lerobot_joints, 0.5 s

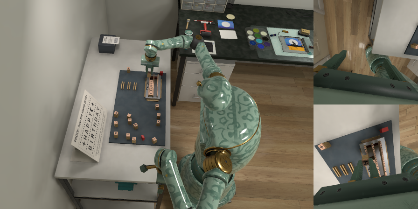R joints 120 73 -99 103 -123 114 -99, 492 -415 924, 1 0 -100, -100 -2 -2, 19. L joints 132 77 -88 135 165 -133 111, 348 307 1011, 0 -1 -100, 0 -100 1, 110. Torso joints 207. Base. Camera 397 752 2165, 1 -59 -80, -99 -11 7
{"right_j1.pos": 119.5, "right_j2.pos": 73.1, "right_j3.pos": -99.3, "right_j4.pos": 103.0, "right_j5.pos": -122.6, "right_j6.pos": 114.1, "right_j7.pos": -99.3, "right_grip.pos": 17, "left_j1.pos": 131.9, "left_j2.pos": 76.8, "left_j3.pos": -87.5, "left_j4.pos": 135.5, "left_j5.pos": 164.7, "left_j6.pos": -132.8, "left_j7.pos": 111.4, "left_grip.pos": 100, "t1.pos": 206.6, "forward.pos": 0.0, "left.pos": 0.0, "turn_left.pos": 0.0}

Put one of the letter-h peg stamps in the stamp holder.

{"right_j1.pos": 119.2, "right_j2.pos": 75.7, "right_j3.pos": -99.1, "right_j4.pos": 108.3, "right_j5.pos": -122.2, "right_j6.pos": 113.9, "right_j7.pos": -99.4, "right_grip.pos": 0, "left_j1.pos": 131.9, "left_j2.pos": 76.8, "left_j3.pos": -87.5, "left_j4.pos": 135.5, "left_j5.pos": 164.7, "left_j6.pos": -132.8, "left_j7.pos": 111.5, "left_grip.pos": 100, "t1.pos": 206.6, "forward.pos": 0.0, "left.pos": 0.2, "turn_left.pos": 0.0}
